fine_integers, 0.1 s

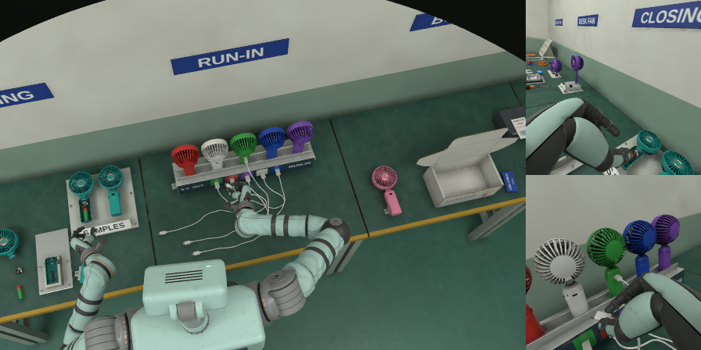R 486 -177 185, 63 53 -57, 64 -77 0, 2, tips 13 29 104, 13 50 105, 5 38 53. L 402 309 277, 78 -25 -58, -30 -96 1, 11, tips 13 -23 104, 13 -56 106, 5 -36 62. Base. Camera -224 -93 1894, 39 -11 -91, -22 -97 2
48595,-17724,18506,-23808,-8648,-12404,210,1265,2929,10417,1343,4974,10544,543,3825,5272,40214,30889,27710,26415,-3906,13561,1102,1269,-2273,10444,1274,-5620,10576,542,-3649,6241,0,0,0

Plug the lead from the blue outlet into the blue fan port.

49463,-22730,18415,-24932,-6825,-12978,0,1362,4019,10099,1511,3926,10198,541,3824,5259,40224,30900,27700,26409,-3894,13563,1110,1254,-2303,10455,1262,-5580,10496,539,-3655,6258,4,12,0
